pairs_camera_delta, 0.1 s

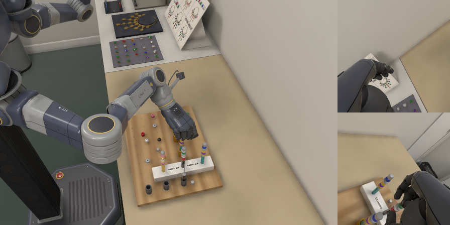R 55 78 996, 7 66 75, 72 48 -49, 12, tips 17 28 107, 17 66 108, 6 44 74, -10 41 65, -21 40 59. L -148 -480 1184, 1 67 74, -97 18 -15, 96, tips 15 12 123, 21 -106 124, 4 -106 125, -13 -107 122, -28 -104 102. Base. Camera 974, -1 -67 -74

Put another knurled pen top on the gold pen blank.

R: position x=+8 y=+17 z=-23 rotation rx=+1.1 ry=-14.7 rz=-17.8 grip=-1 thumb thumb_x=-1 thumb_y=+0 thumb_z=-1 index index_x=+0 index_y=+0 index_z=+0 middle middle_x=+0 middle_y=+0 middle_z=+0 ring ring_x=+0 ring_y=-1 ring_z=+0 little little_x=+0 little_y=-1 little_z=+1 | L: position x=+0 y=+1 z=-1 rotation rx=+0.1 ry=+0.0 rz=+0.0 | base forward=+0 left=+0 turn_left=+0.0
